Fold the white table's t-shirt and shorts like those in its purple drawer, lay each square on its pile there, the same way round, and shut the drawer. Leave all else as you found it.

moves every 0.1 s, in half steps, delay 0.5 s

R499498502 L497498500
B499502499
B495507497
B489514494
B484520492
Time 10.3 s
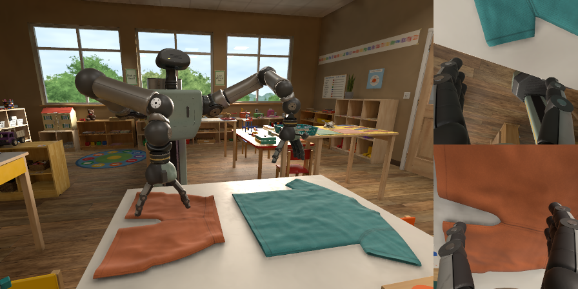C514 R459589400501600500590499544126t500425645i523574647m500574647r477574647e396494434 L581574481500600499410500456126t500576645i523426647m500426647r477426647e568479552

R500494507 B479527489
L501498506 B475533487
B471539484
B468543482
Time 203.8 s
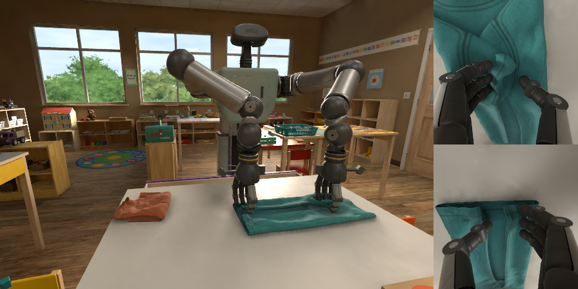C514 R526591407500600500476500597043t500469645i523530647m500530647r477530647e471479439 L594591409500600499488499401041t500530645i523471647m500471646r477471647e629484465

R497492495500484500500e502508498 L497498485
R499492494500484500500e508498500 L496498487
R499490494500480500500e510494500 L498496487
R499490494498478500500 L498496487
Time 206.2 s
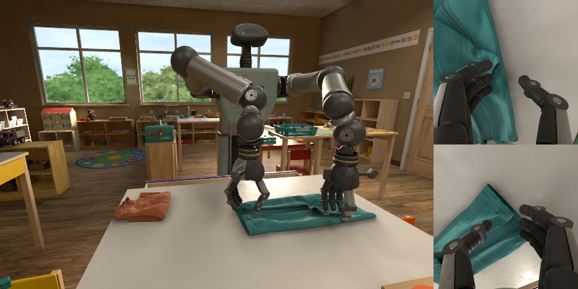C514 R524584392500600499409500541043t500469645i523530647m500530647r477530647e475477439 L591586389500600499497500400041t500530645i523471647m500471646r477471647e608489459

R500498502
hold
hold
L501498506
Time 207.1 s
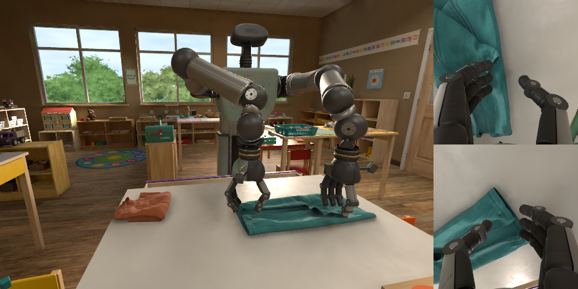C514 R524584391500600500406500533043t500469645i523530647m500530647r477530647e475478438 L590583389500600500501500400041t500530645i523471647m500471646r477471647e607488459

R494496509500490500500t500498500 L487490538498476500500m500497500
R494496509500490500500 L487492536498476500500
R494498509500492500500 L485492536500478500500t500501500
R494498509500492500500 L483492535502478500500
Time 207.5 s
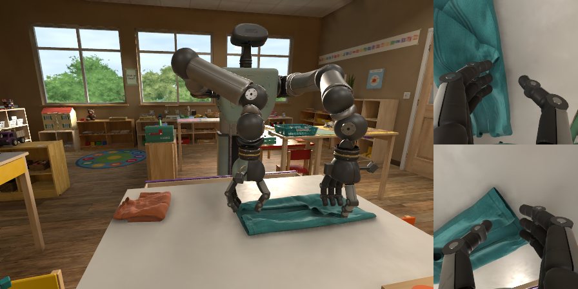C514 R524584391500600500405500532044t500469645i523530647m500530647r477530647e475478438 L589583390500600500504500400042t500531645i523470647m500471646r477470647e608488460

R494498509500492500500 L481492535500476500500e515492505
R494498509500490500500 L481494537500476500500e511488504
R496498511500490502500 L478494541500478500500e511490504
R496498509500490502500 L474492540500478500500e511496504
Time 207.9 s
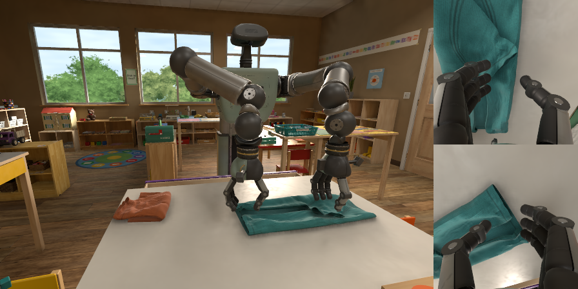C514 R523583392500600500403500525047t500467645i523532647m500532647r477532647e473477439 L586581397501600499521499402047t500533645i523468647m500468646r477468647e617485461

R496498509500492500500 L472494540500478500500e506494503
R494498509500492500500 L470496539500476500500e500488502
R494498509500490500500 L468496543500474500500e498494500
R496498511500492500500 L465494544500472500500e500498500
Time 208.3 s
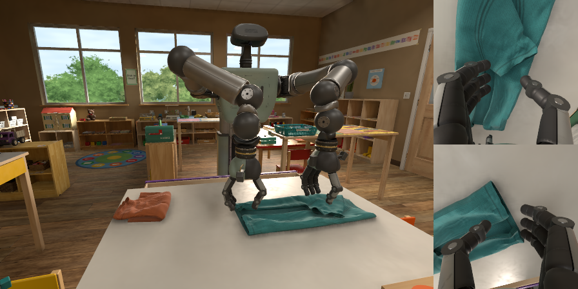C514 R522583394500600500402500518047t500467645i523532647m500532647r477532647e472476439 L582580405501600500538499408047t500533645i523468647m500468646r477468647e621483463

R496500511500492500500 L461496546502472502500e490492498
R496500511500492500500e492512499 L457498543500472500500e484490497
R496500511500492500500e488516498 L455498542500472500500e481502494
R494500511500492500500e490512498 L451498544500470500500e478496496
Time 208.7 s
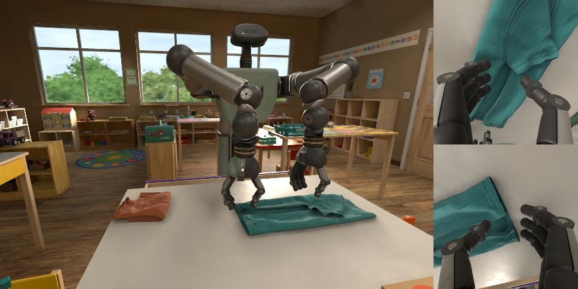C514 R521583396500600500401500511047t500467645i523532647m500532647r477532647e471475439 L574579415501600499557499418047t500533645i523468647m500468646r477468647e623481464

R496500511500492500500 L451500544500470500500e472488495
R498500512500490500500 L451500542500470500500
R496498511500492500500 L450500537500472500500
R496498511500492500500 L449500535500472500500e467504492
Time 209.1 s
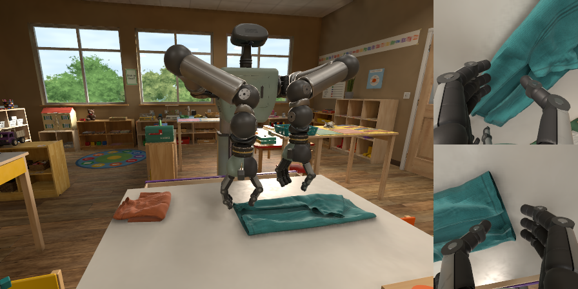C514 R520584397500600500400500505047t500467645i523532647m500532647r477532647e468476439 L566579423500600499571499430047t500533645i523468647m500468646r477468647e621479463

R496500509500492500500 L447500533500472500500e456490494
R496500509500492500500 L447502531500472500500e454496493
R498498512500492500500 L447504525500472500500
R498498512500494500500 L448504519500474502500
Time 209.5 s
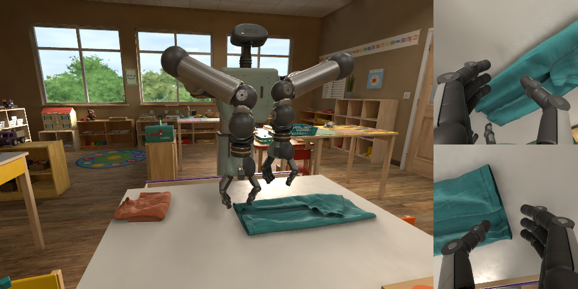C514 R519584400500600500400500498047t500467645i523532647m500532647r477532647e466476440 L553579432501600500586499449047t500533645i523468647m500468646r477468647e615479462

R498500512500496500500 L448504517500476502500
R498500512500494500500 L449506513500476500500e452504497
R498498512500494500500 L449506511500476500500e445494500
R498498512500496500500 L450504507500476500500e449500501
